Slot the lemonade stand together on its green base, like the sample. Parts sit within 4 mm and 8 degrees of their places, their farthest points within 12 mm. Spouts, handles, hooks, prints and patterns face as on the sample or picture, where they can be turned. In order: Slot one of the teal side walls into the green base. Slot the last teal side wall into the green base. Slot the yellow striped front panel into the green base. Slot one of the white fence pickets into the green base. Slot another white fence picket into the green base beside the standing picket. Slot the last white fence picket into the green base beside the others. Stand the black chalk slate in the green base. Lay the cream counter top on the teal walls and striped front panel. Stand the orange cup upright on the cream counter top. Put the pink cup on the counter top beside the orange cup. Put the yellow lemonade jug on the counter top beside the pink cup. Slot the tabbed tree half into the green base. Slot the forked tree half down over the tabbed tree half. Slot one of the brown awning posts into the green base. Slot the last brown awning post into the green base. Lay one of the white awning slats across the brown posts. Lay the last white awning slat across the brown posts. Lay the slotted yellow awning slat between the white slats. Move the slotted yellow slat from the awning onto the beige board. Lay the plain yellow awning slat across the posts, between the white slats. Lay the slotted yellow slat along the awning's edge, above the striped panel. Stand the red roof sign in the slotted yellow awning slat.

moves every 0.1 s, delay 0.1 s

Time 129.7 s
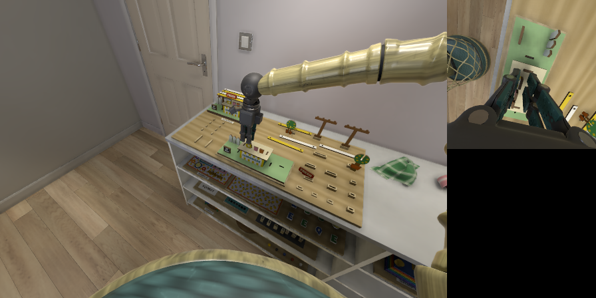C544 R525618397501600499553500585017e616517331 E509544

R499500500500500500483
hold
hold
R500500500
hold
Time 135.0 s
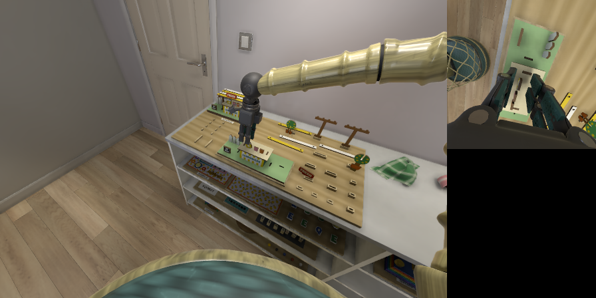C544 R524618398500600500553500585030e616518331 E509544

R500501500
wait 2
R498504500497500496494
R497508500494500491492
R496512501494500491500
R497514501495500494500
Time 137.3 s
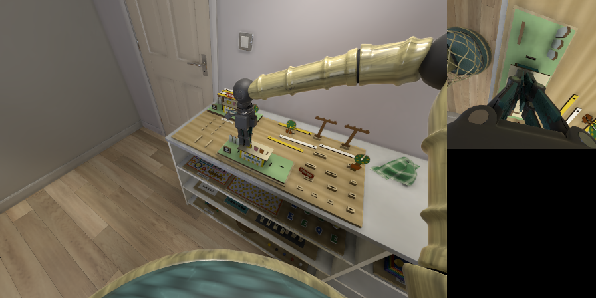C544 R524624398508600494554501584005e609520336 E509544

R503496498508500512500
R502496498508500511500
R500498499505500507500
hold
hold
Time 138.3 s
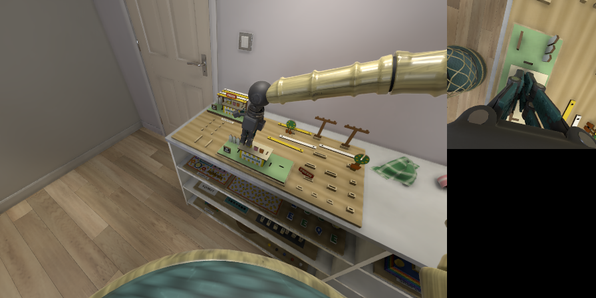C544 R525623397489599507553500585005e624522329 E509544

hold
hold
R500502500
R499502500
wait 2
R499501500
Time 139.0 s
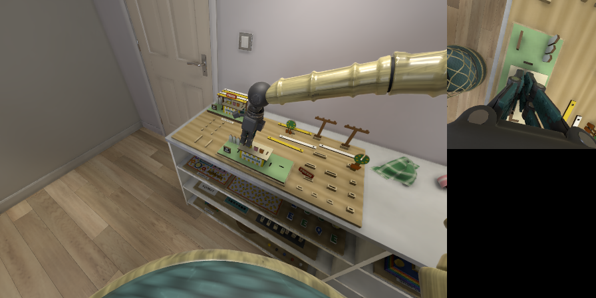C544 R524623397489599507553500585005e623522329 E509544

hold
hold
R499502500
hold
hold
R499503500
R500504500
R500504500
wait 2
R500504500
R500505500
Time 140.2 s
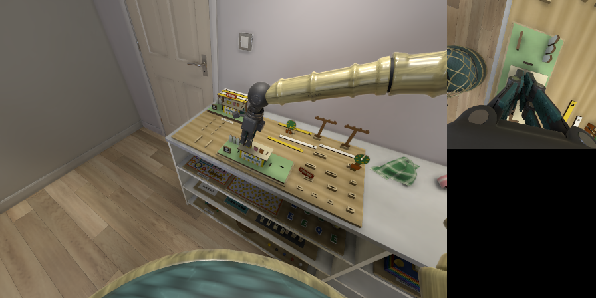C544 R524624397489599507553500585005e623523329 E509544

hold
hold
hold
R500502500500500500511
R500501500
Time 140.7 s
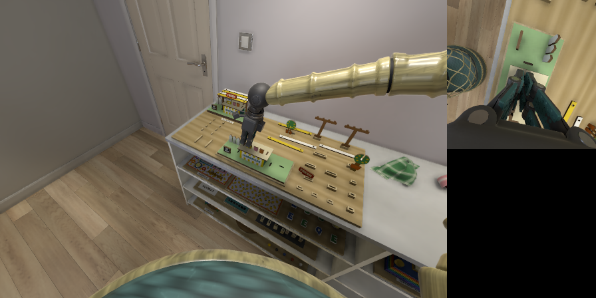C544 R525624397489599507553500585005e623523329 E509544

R499500500
hold
hold
hold
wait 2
R500500500500500500483
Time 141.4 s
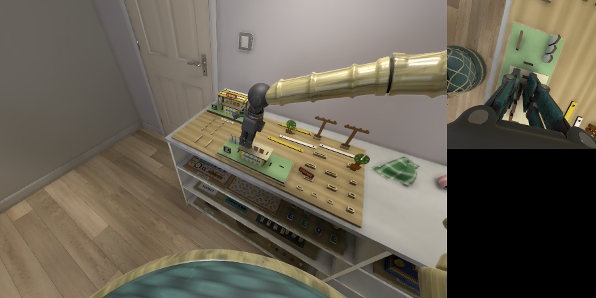C544 R524624397489599507553500585017e623523329 E509544

hold
hold
hold
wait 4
R500502499
R499504499
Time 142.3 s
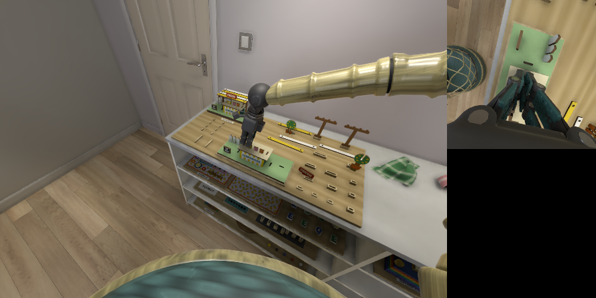C544 R524624397489599507553500585005e623523329 E509544

hold
R500504500
R500504500
hold
R500504500500500500511
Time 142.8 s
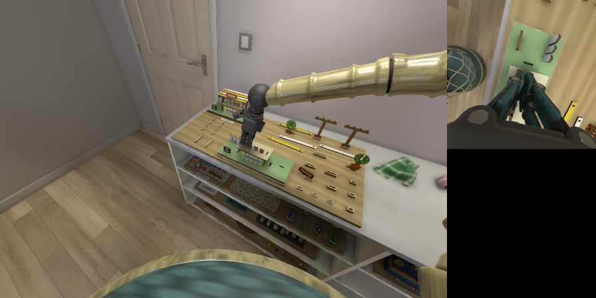C544 R524625397489599507553500585005e623523329 E509544

R500503500
R500501500
hold
R499498499
hold
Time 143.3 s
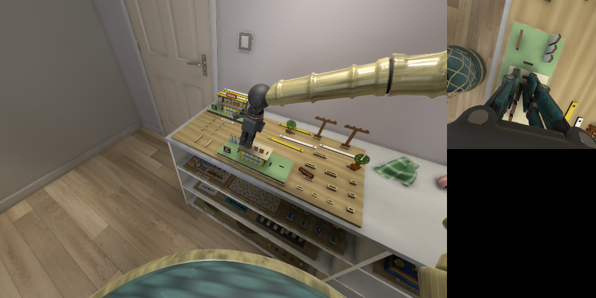C544 R524625397489599507553500585017e623523329 E509544

hold
hold
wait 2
R500490500
R501480500500500500517
R505479499
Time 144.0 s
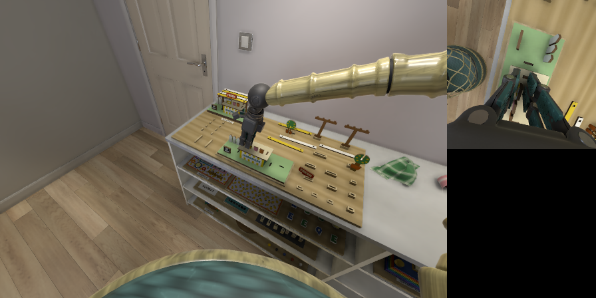C544 R524622397489599507553500585017e624521328 E509544

R513484497
R529488495499500499500
R545492493499501499500
R556494491499501499500
R560496490499501498500
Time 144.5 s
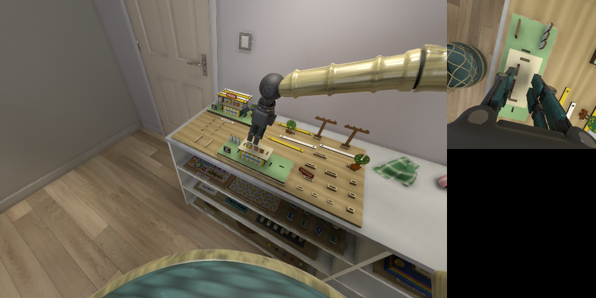C544 R540615395490599507554500584034e637520317 E509544

R560497490498501498500e537509467
R560498491498502498500
R561499491499502498500
R561499490499502498500
R560500490498502497500
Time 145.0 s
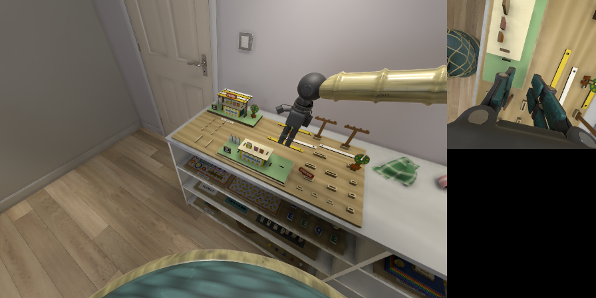C544 R569614390492600505556500583034e652524301 E509544

R560500491498502497500
R561500491
R561500490499501498500
R561500490498502497500
R560500490498502497500e518515470
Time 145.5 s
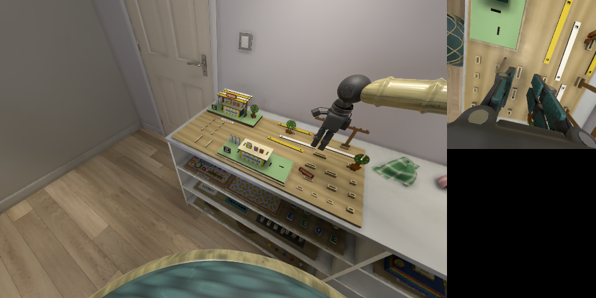C544 R602614385495600503558500581034e666530283 E509544

R560501491498502497500
R560502490
R556502491499501498500
R549503493499501498500
R539503494
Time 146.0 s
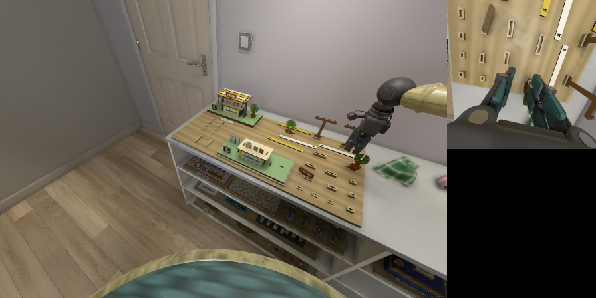C544 R634615380498600501561501580034e675538267 E509544

R529504496
R516506498
R507507499500501499500
R501505500
hold
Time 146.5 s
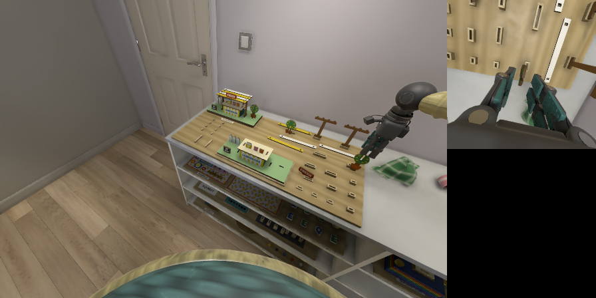C544 R648618378499600500562500579034e677541262 E509544

hold
hold
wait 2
R499498500
hold
hold
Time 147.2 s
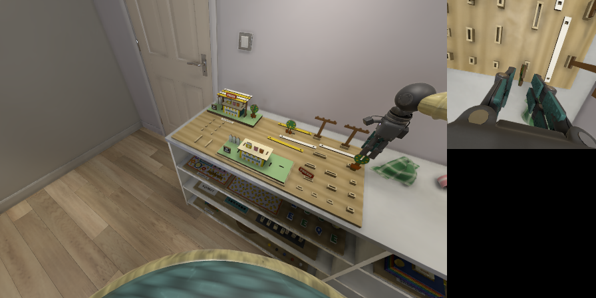C544 R648618378500600500562500579034e677541262 E509544

hold
R499505501500499500488
R499510501
R499516501
R499518501
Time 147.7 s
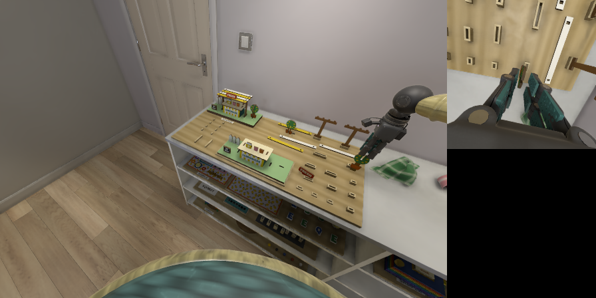C544 R648622378500600500561500579022e677542263 E509544

R499518500
R499516500
R499513500
R499508500
hold
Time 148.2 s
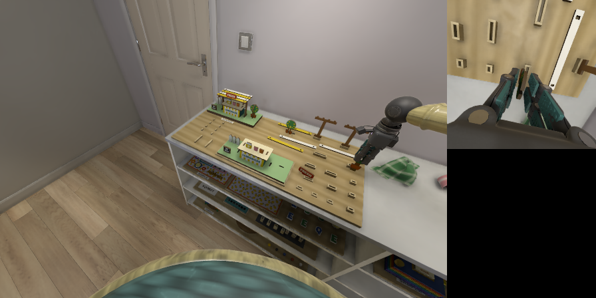C544 R648630379500600500561500579022e677544265 E509544

hold
R500499500
hold
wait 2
R499499500500499499478
hold
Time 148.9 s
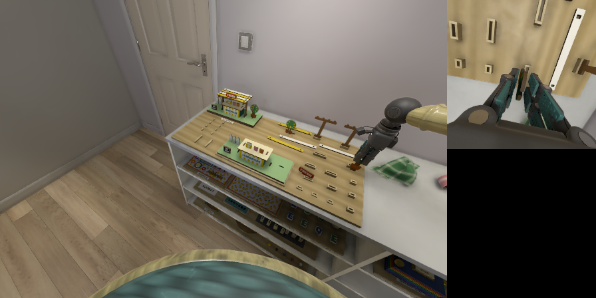C544 R648630379500600500561500579022e677544265 E509544

R499500500500500500500
hold
hold
hold
R499489499500501500500
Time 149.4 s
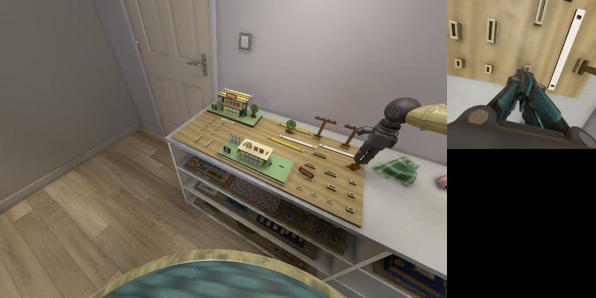C544 R648630379500600500561500580005e677544265 E509544

R498479499500504500500
R489473500500512500500
R478475501499521500500
R467480502499530500500e494487509
R460486501500537500500e493487511
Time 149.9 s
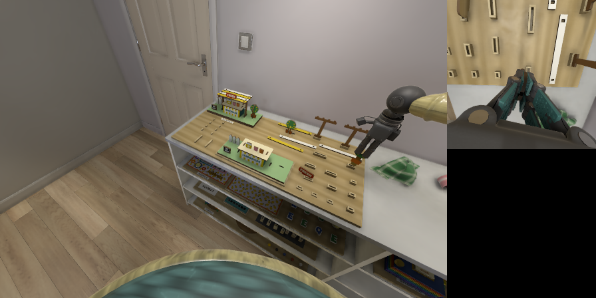C544 R640619379500600500582500558005e675539266 E509544

R458491500500541500500e492486513
R458493500500542500500
R459495501500543500500
R461497501500544501500
R462498501500545501500
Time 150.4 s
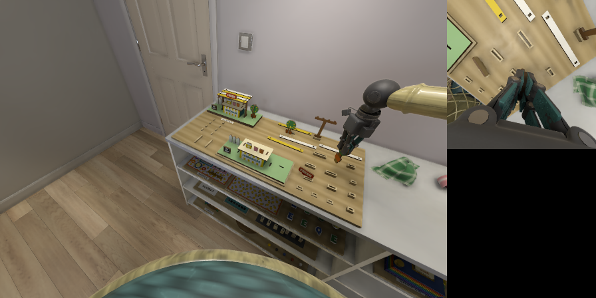C544 R618616379500600500599500483005e670530274 E509544

R462498501500545500500
R462499501500544500500
R462499501501544500500e485484517
R462500500501545500500
R462501500500545501500
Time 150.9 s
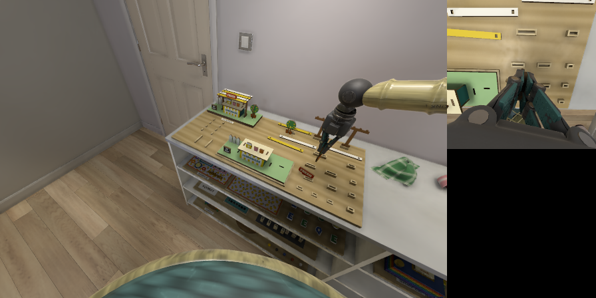C544 R600615379501600500561500421005e663522282 E509544

R460501501500545501500
R458501501500545500500
R456502501500544500500
R454505501500543501500
R459509501500537501500e470484525
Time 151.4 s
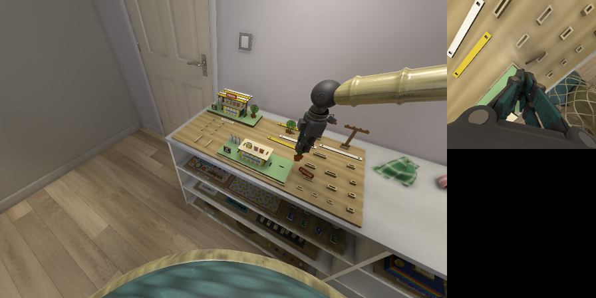C544 R578617380501600500483500402005e649510294 E509544

R466512501500529500500e475490522
R479514500500518500500e484496515
R491513500500509501500e493500508
R499507500e499501503
R501502500500501500500e501501500
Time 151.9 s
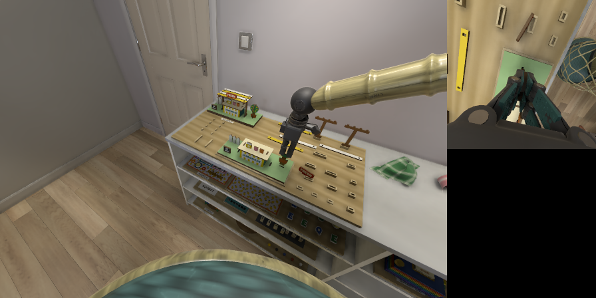C544 R565623380500600499447499415005e637504304 E509544

hold
hold
R500501499
R500503498
R500504499
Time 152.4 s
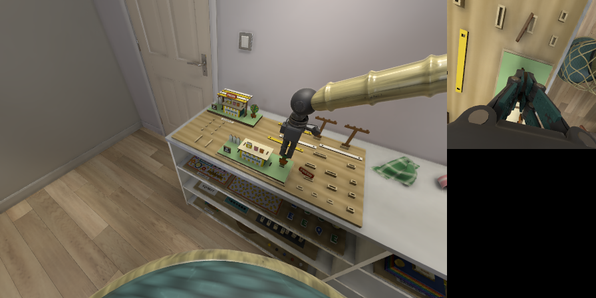C544 R565624380500600499447500415005e637505305 E509544

R500505499
R500506499
R500506500
hold
hold
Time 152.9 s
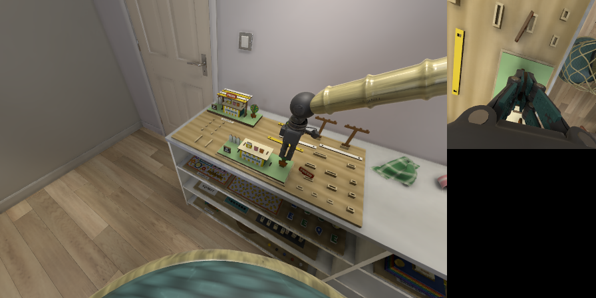C544 R565627379500600499447499415005e637506306 E509544

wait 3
R500500500
hold
hold
R500505500
R500511499
R500512500
R500510500
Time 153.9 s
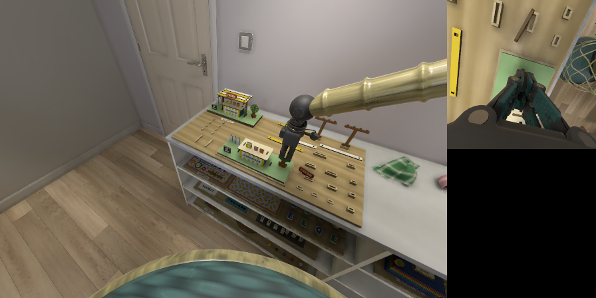C544 R566629379500600500447500415005e637507307 E509544

hold
R500509500
hold
hold
R500505500500500500511
R500501500
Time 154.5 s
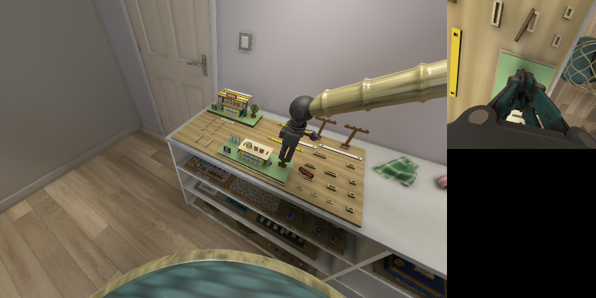C544 R566629380500600500447500415005e637507307 E509544

hold
R499497499
hold
hold
hold
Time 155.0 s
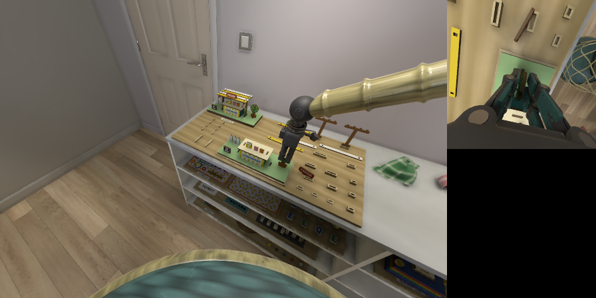C544 R566629379500600500447500415017e637507307 E509544

hold
hold
R499487500
R500475500500500500517
R500470501500497500500
R502472505499491500500
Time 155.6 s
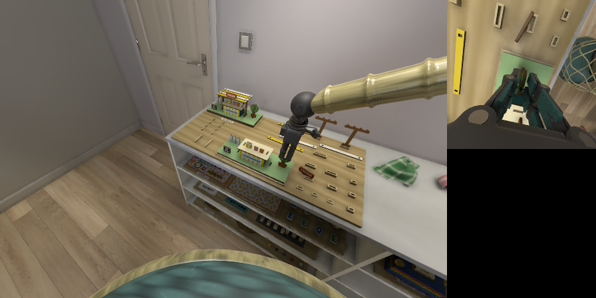C544 R566624379500600500447500415017e637504304 E509544

R507477519499479500500
R512484531500468500500
R514491536500460500500
R515494537500456500500e507525514
R514496536501454500500
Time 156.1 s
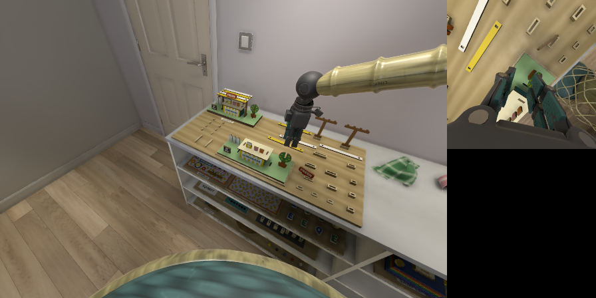C544 R571613393500600499497499400034e641511306 E509544

R514498534501454500500
R513499532501454500500
R512499531501454500500
R512500531501454500500
R512500531500454500500
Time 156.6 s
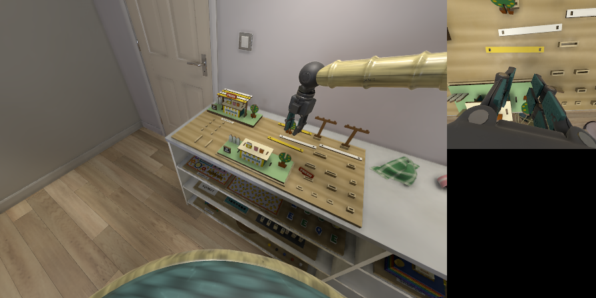C544 R578612411500600499574500433034e641523314 E509544

R512501531501454500500
R512501532501454500500
R513502531501455499500
R512503532501456500500
R513504533501457500500e491523518
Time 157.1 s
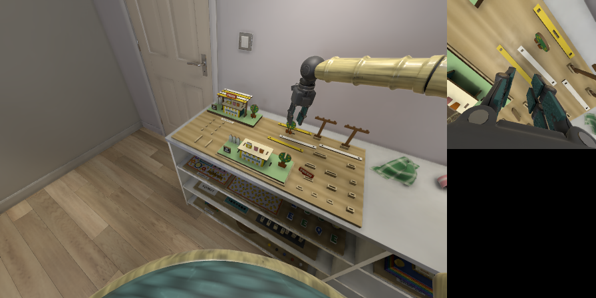C544 R584613426500600499600500503034e638531321 E509544

R514505534501458500500e490528520
R513510532501461499500e488525519
R511515529501466499500
R507516520501476500500
R502514509501487500500
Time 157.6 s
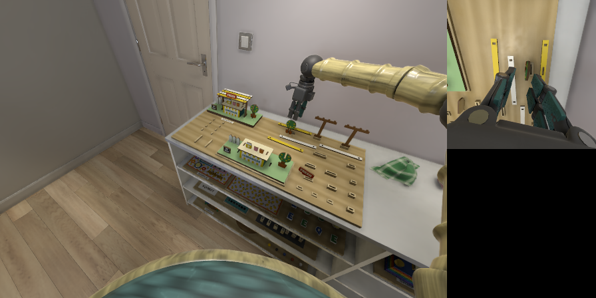C544 R592617443500600499572501569034e632543331 E509544

R501509502501495499500
R500503500
hold
R499500500500500500500
hold
